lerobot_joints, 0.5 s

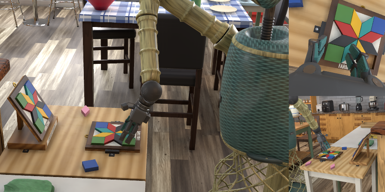R joints 124 8 48 127 70 52 122, 589 71 60, 43 1 -90, 1 -100 0, 66. Torso joints 596. Camera 440 1729 1021, 4 -90 -42, -100 -6 3
{"j1.pos": 124.2, "j2.pos": 7.7, "j3.pos": 47.9, "j4.pos": 126.7, "j5.pos": 70.1, "j6.pos": 52.3, "j7.pos": 122.0, "grip.pos": 59, "t1.pos": 595.7}

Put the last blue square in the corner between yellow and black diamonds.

{"j1.pos": 125.0, "j2.pos": 5.7, "j3.pos": 50.5, "j4.pos": 120.0, "j5.pos": 76.1, "j6.pos": 49.0, "j7.pos": 109.3, "grip.pos": 62, "t1.pos": 595.6}
